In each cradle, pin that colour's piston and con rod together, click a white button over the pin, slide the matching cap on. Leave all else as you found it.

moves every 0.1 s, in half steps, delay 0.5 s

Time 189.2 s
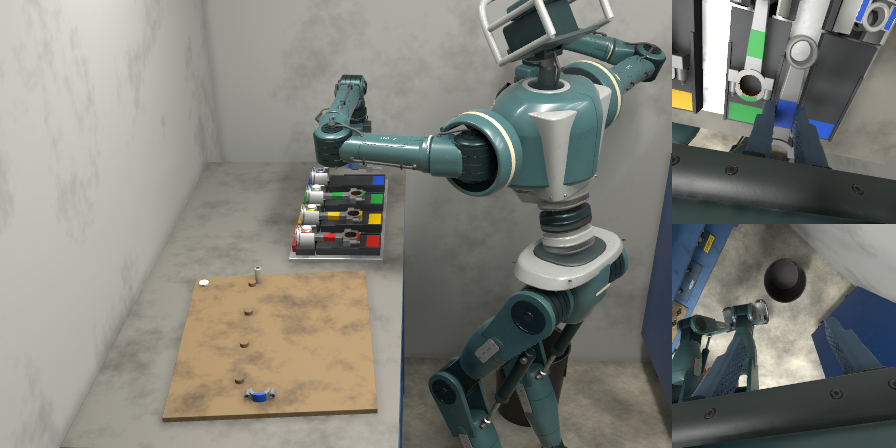C529 R626711792500600500572500569080e696676780 L501728750501600499509501600019e489679677

hold
hold
L498512501
L496524501
L490524501501502502500
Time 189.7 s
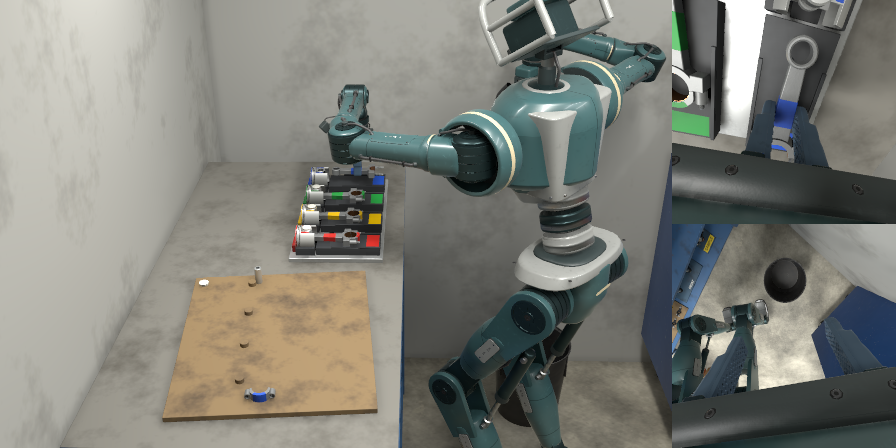C529 R626711792500600500572500569080e696676780 L503740763500600500510500599019e496685688

L482514501
L473506502
L471502502
L472500504
L472500504
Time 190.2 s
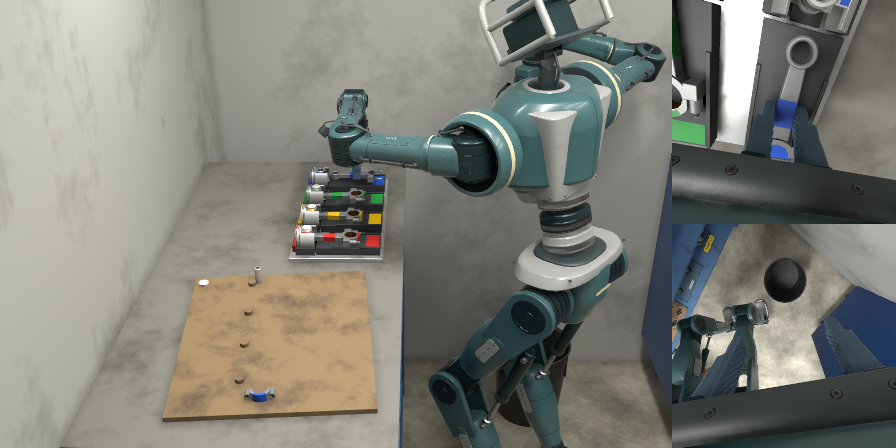C529 R626711792500600500572500569080e696676780 L502744763500600500510500599019e496686688

L471498502
L475498501
L486498502
hold
hold
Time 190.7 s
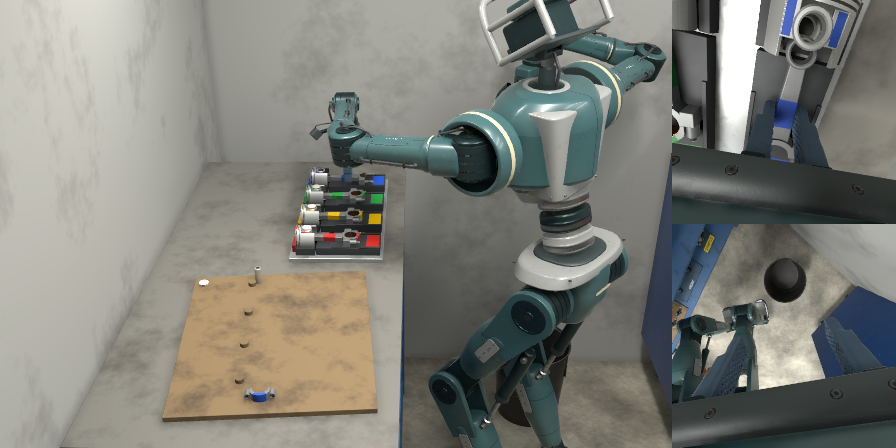C529 R626711792500600500572500569080e696676780 L495745763500600500511500599019e496687688

hold
L496500501502500499516
hold
hold
hold
hold
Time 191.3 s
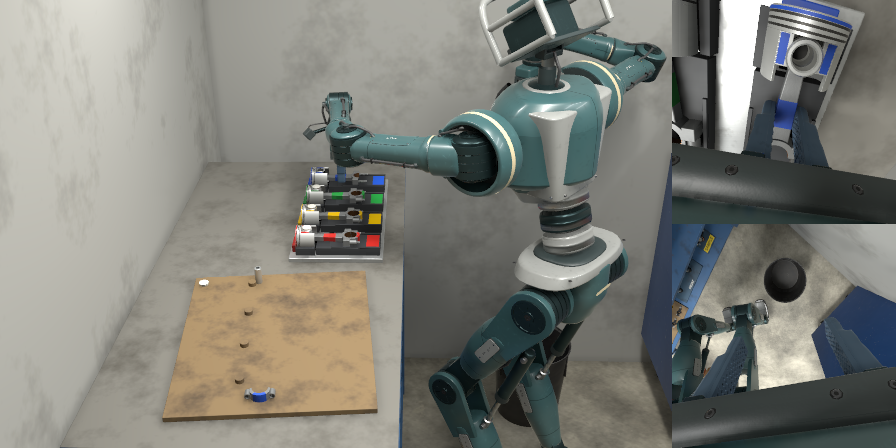C529 R626711792500600500572500569080e696676780 L492745764500600500511500599019e496687689

hold
hold
hold
L500480500
L498456494
L490432476500496500500
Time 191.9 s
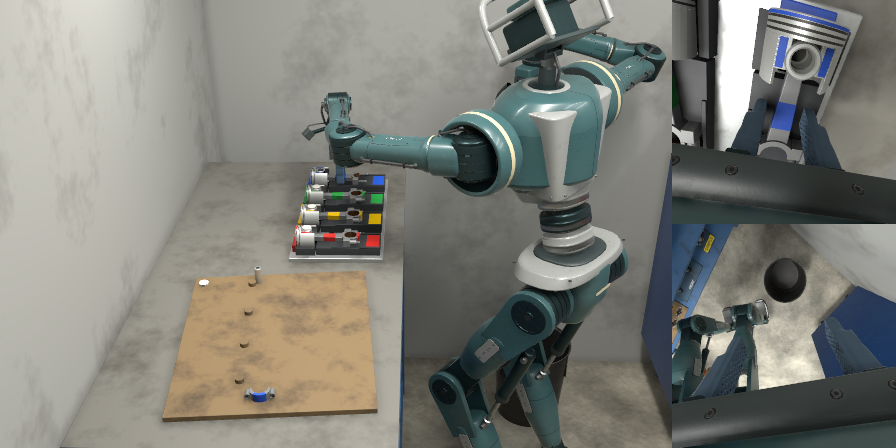C529 R626711792500600500572500569080e696676780 L491745764500600501511499599035e496687689

L480428450498494501500e468464451
L465440419500488500500e455470422
L453464395500484500500e452486398
L449484382499478498500e456498386
L448496380498476499500e467500387
L448500380498474499500e477498384
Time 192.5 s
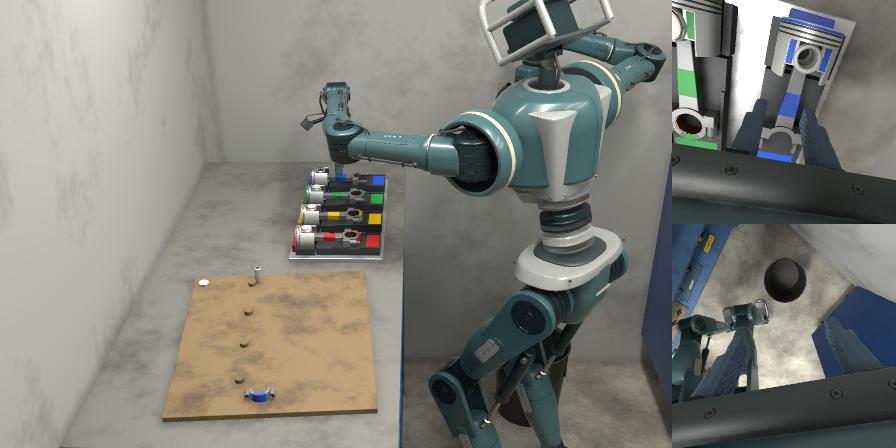C529 R626711792500600500572500569080e696676780 L490735761500600501509499600035e494684687

L448500380499474498500
L448502380500474500500
L448502380498472501500
L448500380498472499500
L448500380499472498500
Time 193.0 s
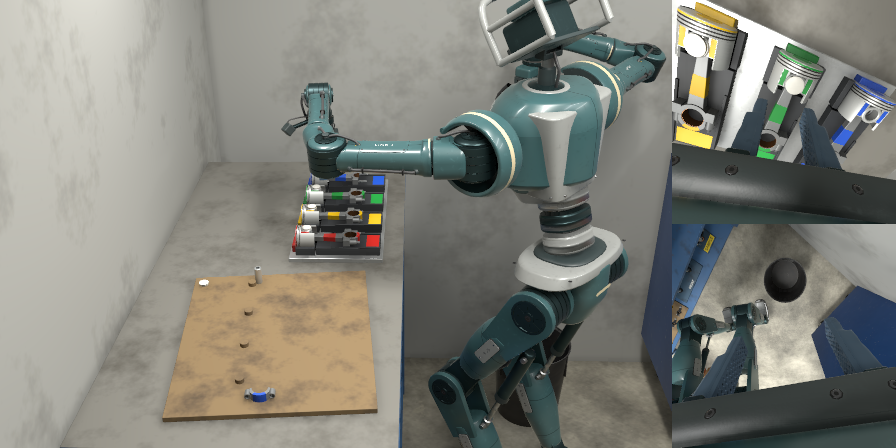C529 R626711792500600500572500569080e696676780 L478728733499600501492499600035e484680661

L448500380500472500500
L448500380498472501500
L449500382498474499500
L449500382499476498500
L448502380500478500500
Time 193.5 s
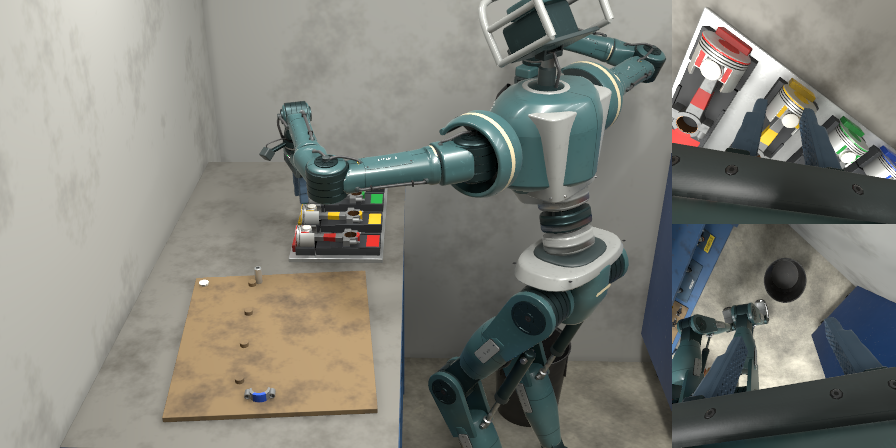C529 R626711792500600500572500569080e696677780 L465728701500600500468500595035e483680632

L449504382498478501500
L454510391498482501500
L461518407500488500500
L473528439
L486532469498498501500
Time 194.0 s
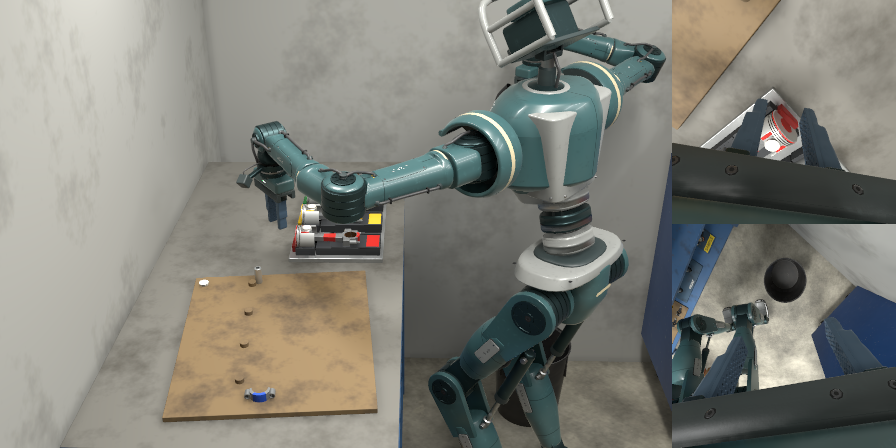C529 R626711792500600500572500569080e696677780 L452728670501600500447500585035e491679609

L495522491
hold
hold
hold
L502518499
